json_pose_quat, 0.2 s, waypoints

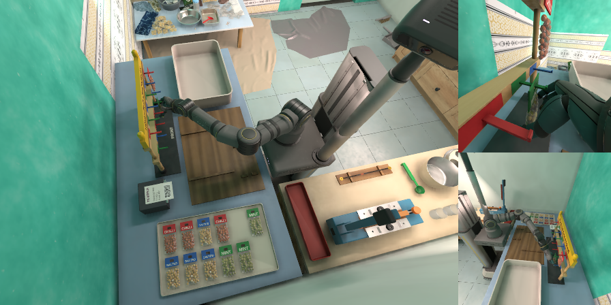R 637 -247 87, 66 -5 -75, -3 -100 4, 38, tips 13 5 104, 13 74 105, 5 36 62. Base. Camera 489 485 1001, -13 -42 -90, -97 23 3
{"arm": {"position": [0.637, -0.247, 0.087], "rotation": [0.025, 0.935, -0.005, 0.355], "gripper": 0.038, "thumb": [0.013, 0.005, 0.104], "index": [0.013, 0.074, 0.105], "middle": [0.005, 0.036, 0.062]}, "base": [0.000, 0.000, 0.000]}

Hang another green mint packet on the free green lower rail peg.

{"arm": {"position": [0.621, -0.243, 0.104], "rotation": [0.026, 0.935, -0.007, 0.353], "index": [0.013, 0.075, 0.105]}}
